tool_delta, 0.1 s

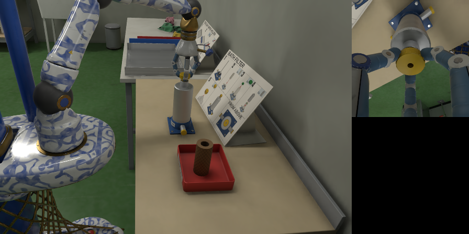R 64 445 1016, 0 100 1, -85 0 -52, 33, tips 0 -24 146, 21 13 146, -22 13 146. Base. Camera 691, 3 54 84, 100 -6 0

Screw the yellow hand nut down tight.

R500501499500501520485t500530483i465480474m536480474 B500500500
